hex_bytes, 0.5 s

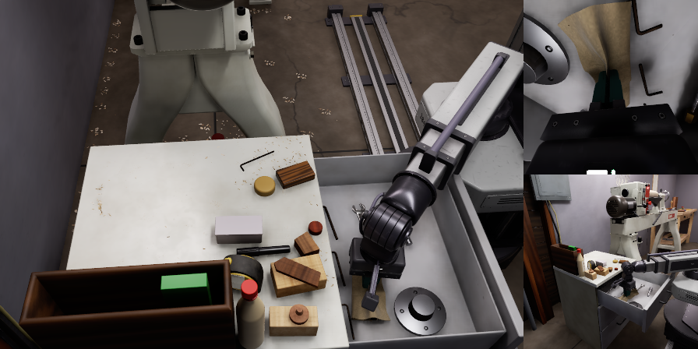R 217 888 460, 0 100 0, -100 0 10, 3. Base. Camera 1383, 0 77 63, 100 0 0

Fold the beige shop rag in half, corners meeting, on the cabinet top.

80180070C800800800FFF800800800
